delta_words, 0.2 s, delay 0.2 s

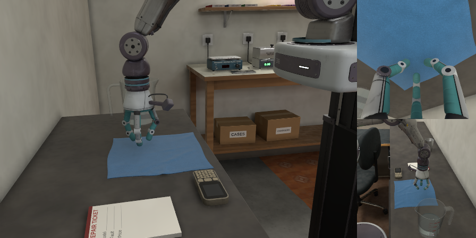R -103 275 708, 0 100 0, -87 0 -49, 31, tips 0 -21 124, 20 11 124, -19 11 123. Camera 318, -1 31 95, 100 2 0

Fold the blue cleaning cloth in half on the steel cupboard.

R left 42 up 2 near 8 cw 12 close 12t500503500i497498500m503498500
